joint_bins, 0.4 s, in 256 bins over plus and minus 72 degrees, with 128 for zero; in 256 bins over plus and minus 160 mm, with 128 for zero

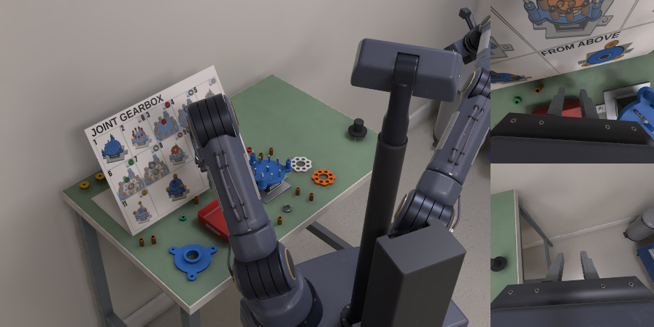R joints 46 40 7 37 15 68 -61, 581 -625 187, 63 12 -77, 18 -98 0, 30. L joints -18 36 -10 95 -17 55 23, 486 143 45, 0 0 -100, 4 -100 0, 27. Torso joints 460. Base. Camera -775 595 1282, 69 -29 -66, -39 -92 0

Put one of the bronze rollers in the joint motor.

128 128 128 128 128 128 128 70 129 126 126 129 129 129 131 63 128 128 128 128
